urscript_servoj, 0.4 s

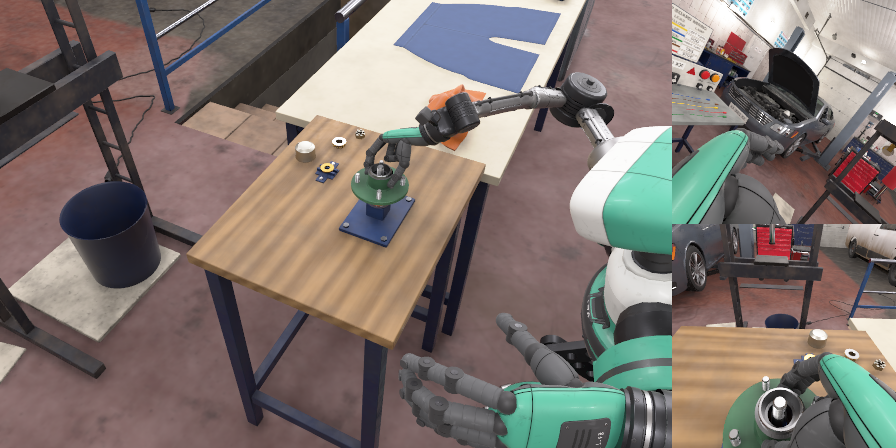R joints 125 75 -93 119 68 -66 93, 588 -244 972, 28 45 -85, 85 -53 0, 46, tips 14 15 124, 23 76 125, 5 76 125, -10 42 56, -22 42 51. L joints 68 77 28 114 83 -88 91, 403 381 1322, 73 -64 -25, -68 -71 -16, 96, tips 15 12 123, 21 -106 124, 4 -106 125, -13 -107 122, -28 -104 102. Torso joints 130. Base. Camera 440 675 1763, 19 -68 -71, -97 -25 -1
servoj([2.1802, 1.3042, -1.6226, 2.0836, 1.1949, -1.1481, 1.6269]) # right
rq_move(134) # right
set_thumb([0.014, 0.015, 0.124]) # right
set_index([0.023, 0.076, 0.125]) # right
set_middle([0.005, 0.076, 0.125]) # right
set_ring([-0.010, 0.042, 0.056]) # right
set_little([-0.022, 0.042, 0.051]) # right
servoj([1.1786, 1.3522, 0.4927, 1.9940, 1.4427, -1.5347, 1.5855]) # left
rq_move(0) # left
set_thumb([0.015, 0.012, 0.123]) # left
set_index([0.021, -0.106, 0.124]) # left
set_middle([0.004, -0.106, 0.125]) # left
set_ring([-0.013, -0.107, 0.122]) # left
set_little([-0.028, -0.104, 0.102]) # left
set_torso([0.130])
set_base([0.000, 0.000, 0.0000])

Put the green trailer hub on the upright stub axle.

servoj([2.1547, 1.3173, -1.6285, 2.0996, 1.1669, -1.1278, 1.6412]) # right
rq_move(173) # right
set_thumb([0.021, 0.056, 0.111]) # right
set_index([0.022, 0.055, 0.120]) # right
set_middle([0.005, 0.057, 0.119]) # right
set_ring([-0.011, 0.043, 0.056]) # right
set_little([-0.021, 0.041, 0.052]) # right
servoj([1.1773, 1.3465, 0.4987, 1.9962, 1.4400, -1.5405, 1.5843]) # left
set_base([0.000, 0.000, -0.0001])
